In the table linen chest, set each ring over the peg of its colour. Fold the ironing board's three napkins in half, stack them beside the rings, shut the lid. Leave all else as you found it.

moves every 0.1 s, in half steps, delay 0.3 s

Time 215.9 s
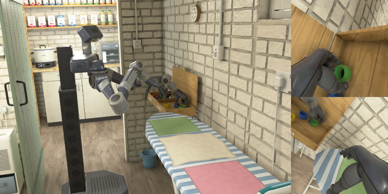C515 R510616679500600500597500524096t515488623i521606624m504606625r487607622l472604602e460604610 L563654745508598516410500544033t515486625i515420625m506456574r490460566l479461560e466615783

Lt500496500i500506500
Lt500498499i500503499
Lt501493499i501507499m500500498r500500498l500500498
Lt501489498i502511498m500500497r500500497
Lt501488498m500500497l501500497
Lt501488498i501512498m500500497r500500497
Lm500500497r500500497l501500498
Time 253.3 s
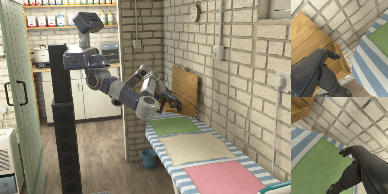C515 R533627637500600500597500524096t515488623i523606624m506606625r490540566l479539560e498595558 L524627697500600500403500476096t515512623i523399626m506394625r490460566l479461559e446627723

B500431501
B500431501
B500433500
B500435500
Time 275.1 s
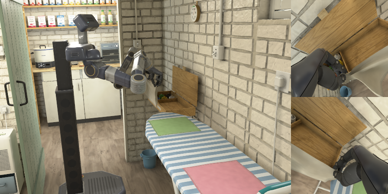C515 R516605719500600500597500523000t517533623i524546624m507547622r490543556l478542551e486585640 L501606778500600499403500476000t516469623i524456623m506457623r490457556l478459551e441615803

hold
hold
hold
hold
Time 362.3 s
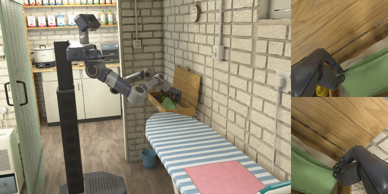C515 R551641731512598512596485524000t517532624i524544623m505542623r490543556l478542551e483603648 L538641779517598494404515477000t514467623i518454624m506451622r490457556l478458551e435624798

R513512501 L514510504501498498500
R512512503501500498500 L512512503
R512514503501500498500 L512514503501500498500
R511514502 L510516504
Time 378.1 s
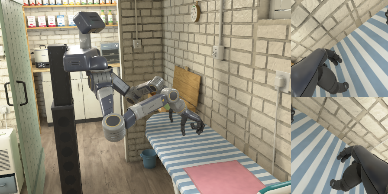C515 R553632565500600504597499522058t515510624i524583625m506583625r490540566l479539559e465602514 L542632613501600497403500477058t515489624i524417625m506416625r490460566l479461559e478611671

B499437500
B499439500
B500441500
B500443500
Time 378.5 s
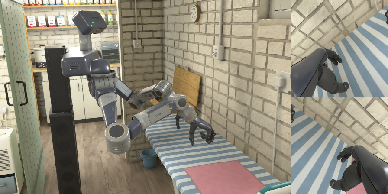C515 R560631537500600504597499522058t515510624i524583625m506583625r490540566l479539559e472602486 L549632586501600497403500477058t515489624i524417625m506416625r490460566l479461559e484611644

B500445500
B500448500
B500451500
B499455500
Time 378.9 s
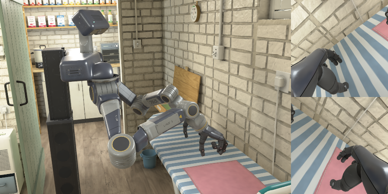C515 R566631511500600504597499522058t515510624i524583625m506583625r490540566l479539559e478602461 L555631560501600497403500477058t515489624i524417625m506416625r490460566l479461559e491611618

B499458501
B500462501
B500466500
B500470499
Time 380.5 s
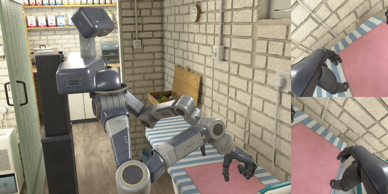C515 R577631467500600504597499523058t515510624i524583625m506583625r490540566l479539559e489602416 L566632515501600497403500477058t515489624i524417625m506416625r490460566l479461559e501611573

R499520494t500503500i500498500r499500500 L498520496t500498500i500502500r500499500
R498520496t500509500i500495500m500496500r500500499l500500499 L499520494501502498500t500492500i500504500m500504500r500500499l500500499
R499520497498500499500t500498500i500501500m500499500r500500501l501500500 L498520496t500502500i499500500m501500500r500500501l500501500
R499520497i500501500 L497520498i500499500m500499500
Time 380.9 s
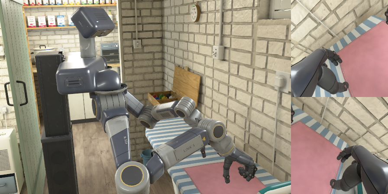C515 R577633466501600504597499522056t515512624i524582625m506583625r490540566l479539559e488603416 L566634514501600497403500477054t515487624i524418625m506419625r490460566l479461559e501612573

R498520499t500496500m500501500l500500501 L498520499l500500501
R497520501 L497520501
R497520501 L497520501
R497518501 L499518502r500500499
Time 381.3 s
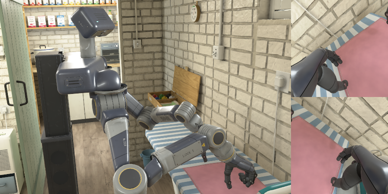C515 R577638465501600503597498522049t515516624i524580625m506580625r490540566l479539559e486606417 L566638513502600497403501478049t515484624i523420625m507420625r490460566l479461559e500613573

R497510501 L499510502
L497502501
R498498503
hold
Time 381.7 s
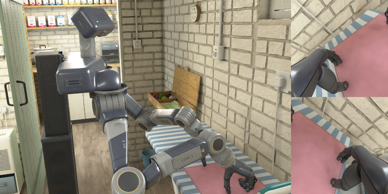C515 R577643465501600503597499522053t515513624i524581625m506581625r490540567l478539560e485608418 L566643513502600497403501478053t515487624i524419625m506419625r490460567l479461560e498615573

hold
hold
L498498503
hold
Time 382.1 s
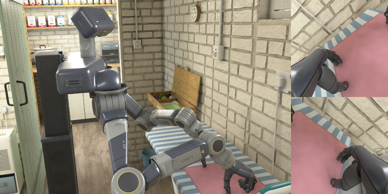C515 R577643465501600503597499522053t515513624i524581625m506581625r490540567l478539560e485608419 L566643513502600497403501478053t515487624i524419625m506419625r490460566l479461560e498615573

L498498503
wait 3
R496500502 L497502501
R496504502 L497506501
R499506502 L497508501
R499506502 L499506502
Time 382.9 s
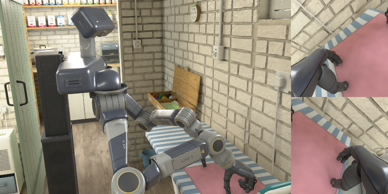C515 R577643465501600503597499522053t515513624i524581625m506581625r490540567l478539560e485608419 L566643513502600497403501478053t515487624i524419625m506419625r490460566l479461560e498615573

R497506501 L498508503
R497508501499500502500
hold
hold
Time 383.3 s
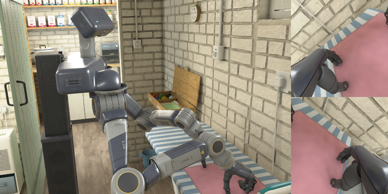C515 R577644465501600503597498522053t515513624i524581625m506581625r490540567l478539560e485609419 L566644513502600497403501478053t515487624i524419625m506419625r490460566l479461560e498615573

hold
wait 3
L497506501m501500501
Rm500501501
hold
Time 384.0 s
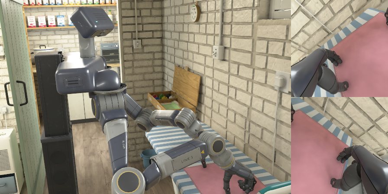C515 R577644465500600503597499523053t515513624i524581625m506581625r490540567l478539560e485609419 L566644513502600497403501478053t515487624i524419625m506419625r490460566l479461560e498615573

hold
Rt500505500i500495500m500495500 Lt500495500i500505500m500505500
L497508501
R497506501i500495500 Li500505500m500505500
Rt500505500i500495500m500495500 Lt500495500i500505500m500505500
Rt500505500i500495500m500495500 Li500505500m500505500
Rt500501500i500495500 Lt500499500i500505500m500505500
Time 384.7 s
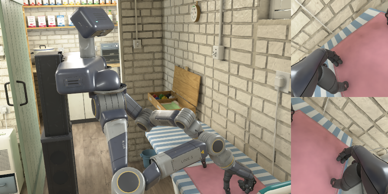C515 R577644465500600503597499523050t515513624i524577625m506578625r490540567l478539560e485609419 L566644513502600497403501478050t515487624i524423625m507422625r490460566l479461560e498615573

R500506500i500495500m500495500 Li500505500m500505500
Ri500495500m500495500 Li500505500m500505500
Rt500501500i500495500 Lt500499500i500505500m500505500
Ri500495500m500495500 Li500505500m500506500
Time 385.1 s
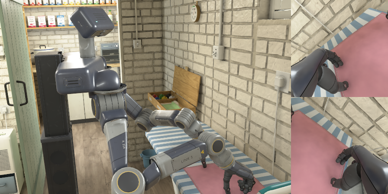C515 R577644465500600503597499523044t515514624i524571625m506574625r490540567l478539560e485609419 L566644513502600497403501478045t515487624i524428625m507426625r490460566l479461560e498615573

Ri500495500m500495500 Li500505500
R497508501i500495500 Li500506500m500506500
Ri500495500m500496500 Li500506500m499506500
Ri500495500m500496500 Li500506500
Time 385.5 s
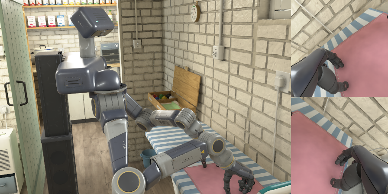C515 R577644465500600503597499523039t515513624i524565625m506569625r490540567l478539560e485609419 L566644513502600497403501478041t515488624i524435626m507430625r490460566l479461560e498615573

Ri500495500m500496500 Li500506500m500506500
Ri500495500m500496500 L496510502i500506500m500505500
Ri500495500m500496500 Li500506500m500505500
Ri500494500m500496500 L494510501502500501500i500507499m500506500
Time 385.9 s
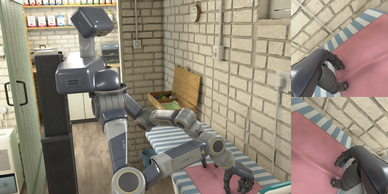C515 R577644465500600503597499523034t515513624i524559625m506565625r490540567l478539560e485609419 L566644513502600497403501478034t515488624i524442626m506435625r490460566l479461560e498615573

Ri500494499m500496500 Li500508498m500506500
Ri500498499m500495500 Lm500506500
Rm500495500 Lm500506500
R497506501m500495500 Lt500489499i499502499m500503498l500500499
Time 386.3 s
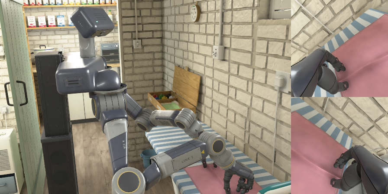C515 R577644465501600503597499522030t515512624i524554626m506560625r490540567l478539560e485609419 L567644513503600497403502478028t515487624i524448626m506440626r490460566l479461560e498615573

R497508501m500495500 L494508501t501477497i497506497m499507496r500500498l500500498
Rm500495500 L496508502t503467493i495511495m499511494r500500497l501500497
Rm500496500 Lt503469492i496510495m499511495r500500497
Rm500496500 Lt502476492m499510496r500500497l501499497
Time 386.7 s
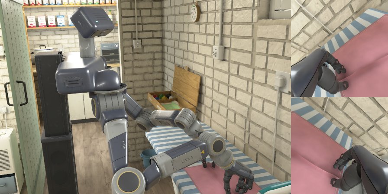C515 R577644465500600503597499523025t515513624i524552625m506555625r490540567l478539560e485609419 L566644513502600498403502478021t515486624i524454624m507447625r490460566l479461560e498615573

Rt501511499i499498499m500499499r500500499 Li496507496r500500497
R497510501t501522497i498493497m499495497r500500497l501500498 Lt503475492m499510496r500500497l500500498
Rt503532493i497488495m499491494l501500497 L498508503r500500497l500500498
R500508500t503534491i497489495m499490494r500500497 Lm499510496l500500498
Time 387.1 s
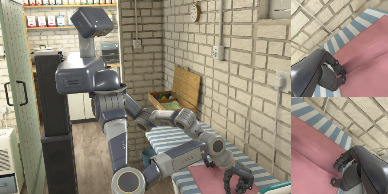C515 R577644465500600503597499523023t515513624i524552625m506550625r490540567l478539560e485609419 L566644513502600498402501478000t515471623i522458623m506454622r490460562l479461556e498615573

Rt502523493i497491497m499491496r500500497l501500497 Lt502475491r500499497l500499498
Rr500500497 Lm499510495l500499498
Rt502523493i498490496m499490496r500500497l500500498 L498506503
R500508500t503524492i500488495r500500497l500500498 Lt502474491r499499499l500499499
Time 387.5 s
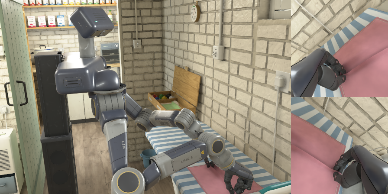C515 R577645465500600503597500523000t515530622i522545622m506544621r490540564l479539557e485609419 L566644513502600498402502478000t516470623i523456623m505456622r490460559l479460554e498615573

Rt503525491l500500498 Ll500499499
R500506500t502526491i496489495r500501497l500501498 Lr500499499
Rt502527490l500501498 Li496510495r500498499
Lt502474490
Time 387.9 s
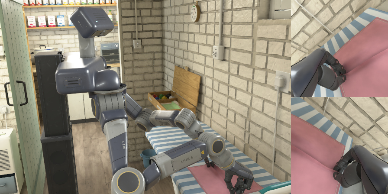C515 R577645465500600503597499523000t516530623i523544624m506543623r490540560l479539555e485609419 L566644513502600498403501478000t516470623i523456623m506456623r490459557l478459552e498615573

Rr499501499l500501499
Rl500501499
Rr500501499
Rr500501499l500501499
Rr500502499
R499500502
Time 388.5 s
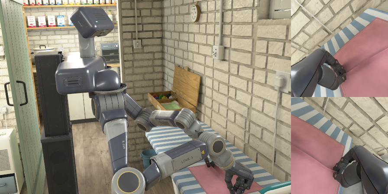C515 R577645465500600503597499522000t516530623i523543623m506543624r490542556l478542551e485609419 L566644513502600498403501478000t516469623i522456624m506456623r490457556l478458551e498615573

hold
R497498501498496499500
R497494501497490501500
R500492500498488503500
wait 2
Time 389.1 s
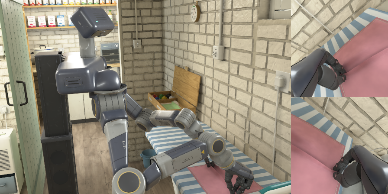C515 R577645465500600502597499524000t516530623i523543623m506544624r490543556l478542551e485609419 L566644513502600498403501478000t516469623i522456624m506456623r490457556l478458551e498615573

hold
R498498503i496491495
R500498504t502520494i499499499m500499497r500499502l500499501
R501500506t500505499i502514503m501515501r500499503l501498505
R502500504t499494501i502524503m500525502r500498508l501499506
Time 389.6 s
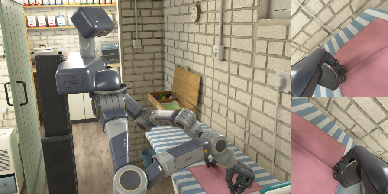C515 R577644465498600502596501529000t516530623i523543623m506544624r490543556l478542551e487607418 L566644513502600498403501478000t516469623i522456624m506456623r490457556l478458551e498615573

R502498504t499489501i501523501m500522501r500499505l501498507
R502498504i500517500m499515501
R502500504m500506500r500500502
Ri499503500m500502500l500500501
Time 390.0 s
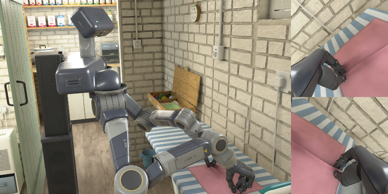C515 R577644466498600501596501529008t516533623i524555626m507557625r490542560l478540555e487607418 L566644513502600498403501478000t516469623i522456624m506456623r490457556l478458551e498615573

R500498504i499500500r500500502
R498498503
Rr500499501
Rr500499501
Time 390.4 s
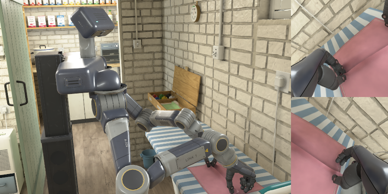C515 R578644466498600501596501529034t515522624i524572626m506572625r490541564l479539559e488607419 L566644513502600498403501478000t516469623i522456624m506456623r490457556l478458551e498615573

hold
Rr500500501
R499500502
R501508503
R501516503499500497500
R500514504
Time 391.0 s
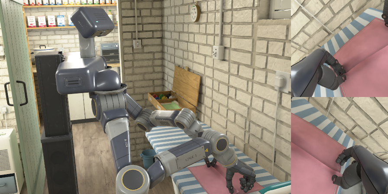C515 R578644467498600502596501529034t515522624i523571626m506571625r490540566l478539559e488607419 L566644513502600498403501478000t516469623i522456624m506456623r490457556l478458551e498615573

hold
R499512502t500501501i501502500m500501501
R499510502
Rt500503500i500499500m500499500
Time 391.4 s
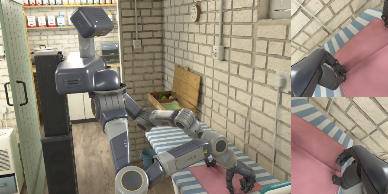C515 R579645467500600501596499528034t515521624i523570625m506571625r490540566l479539559e488608419 L566644513502600498403502478000t516469623i522456624m506456623r490457556l478458551e498615573

R497508501t501508498i500495499m500497499r500500498l500500498
Rr500500497l501500497
R499508502t501505499i500497500
Rt500501500m500500501r500500497l501501497
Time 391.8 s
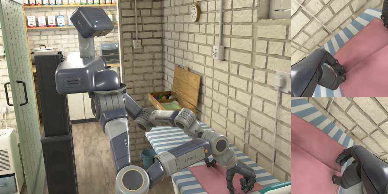C515 R579644467499600501596500528034t515522624i524570625m506570625r490540566l479539559e488608419 L566644513502600498403502478000t516469623i522456624m506456623r490457556l478458551e498615573

Rt500499501i500500501m500501501
Rt500499501r500501498l500501499
Ri500499500r500501500l500500501
Rt500501500i500498500m500499500r500500501
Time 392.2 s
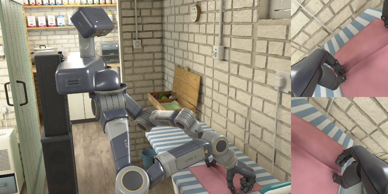C515 R579645467500600502596499529026t515526623i524568625m506568624r490540562l479540556e488608419 L566644513502600498403501478000t516469623i522456624m506456623r490457556l478458551e498615573

Rt501510498i499494499m500494499
Rt502520494i499489497m500490497r500500499l500500499
Rt502526491i498485495m500488495r500500497l500500498
Ri498486496m499490496
Rt501511496i499491498r500500497l501501498
R497506501i499491498m500493498r500501497l501501498
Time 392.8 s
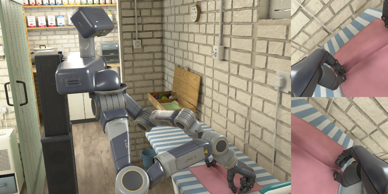C515 R579645467500600502596499529013t516535622i523564625m506562624r490541562l479540556e488608419 L566644513502600498403501478000t516469623i522456624m506456623r490457556l478458551e498615573

R496508500t501512495i499490497m500493498l500501498
R496510500t501513495i499489497m500491497r499501498l500501498
Rt501514494i499488496
Rt501515494m500490496r499501499
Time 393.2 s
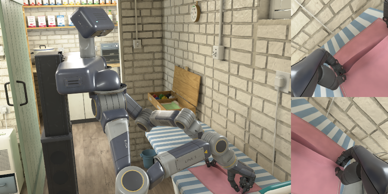C515 R579645467500600502596499529000t517544620i523558624m506558622r491541558l479541553e488608419 L566644513502600498403501478000t516469623i522456624m506456623r490457556l478458551e498615573

Ri498487496l500500499
Rr500501499
Rt501516493m498489495
Rt501517493i498487495
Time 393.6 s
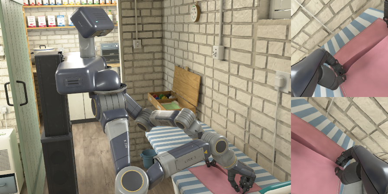C515 R579645467501600502596499528000t517543620i524558624m507557624r490542556l479542551e488608419 L566644513502600498403501478000t516469623i522456624m506456623r490457556l478458551e498615573

R494510501m499489495 L499504502
R494502501t501518492i498486495m500489495 L499494502
R493490503i497486495 L499484502
R494478501t501519492m499488495 L499474502
R494472501m499488494 L496470502m498510494
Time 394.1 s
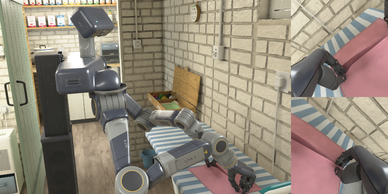C515 R579645467501600502596499528000t517543621i524557625m505556624r490543556l478542550e488608419 L566644513502600498403501478000t516469623i522456624m506456623r490457556l478458551e498615573

R494470501t501520491i497486495 L496470502
R496470502m500488494 L499472502
R497472501502500501500t501520490 L499472502498500499500
R497472501t501521490i498485494 L499472502497500501500
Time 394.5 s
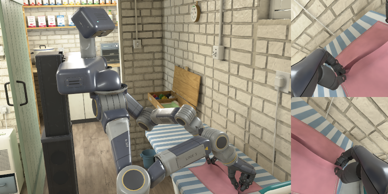C515 R578641467499600501596500528000t518543622i523556625m506555624r490543556l478542550e488607418 L566640513502600498403501478000t516469624i522456624m506456623r490457556l478458551e499614572

R496472502502502501500 L499472502497500501500
R496472502502502501500t500522490m498488494 L498472503
R496472500502502501500i495485494e507482493 L498472503498498499500
R496472500502502501500e507482493 L501472503496498500500
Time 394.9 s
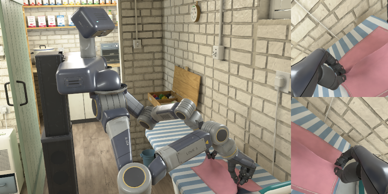C515 R578635467499600502596500528000t519542622i524556626m507554624r490543556l478542550e490604417 L567634514502600497403501478000t516469624i522456624m506456623r490457556l478458551e501612572

R497472501e507484493 L499474502
R496474502502500501500 L500472504498500499500
R494472501503502502500t500522490i497484493 L500472504498500499500
R494472501 L500474504497500501500
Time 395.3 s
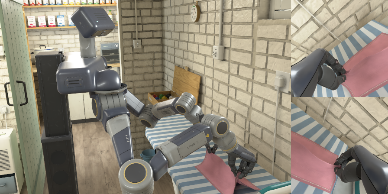C515 R578629467498600504596501527000t519543622i524555626m506550622r490543556l478542550e491601416 L567628514502600495403501477000t516469624i522456624m506456623r490457556l478458551e502610572

R496472502m499492496 L498472503497500501500
R496472502503502499500 L500470504497500498500
R496472502 L501472503
R494472501502502501500i495483493 L500474504497498501500
